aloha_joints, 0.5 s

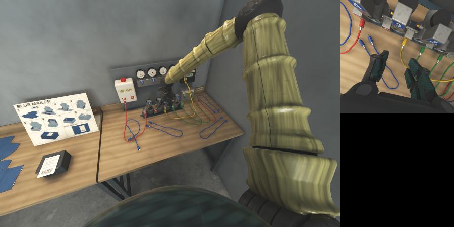R joints 126 22 25 98 -57 -39 35, 806 -197 161, 12 2 -99, 15 -99 0, 54. Torso joints 757. Base. Head -17 44. Camera 127 -24 760, 69 -21 -69, -29 -96 0
[2.196, 0.384, 0.441, 1.711, -0.988, -0.679, 0.612, 0.48, 0.757, 0.000, 0.000, 0.000, -0.295, 0.767]

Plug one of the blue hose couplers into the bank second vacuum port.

[2.063, 0.320, 0.593, 1.651, -1.035, -0.731, 0.232, 0.48, 0.757, 0.000, 0.000, 0.000, -0.294, 0.767]
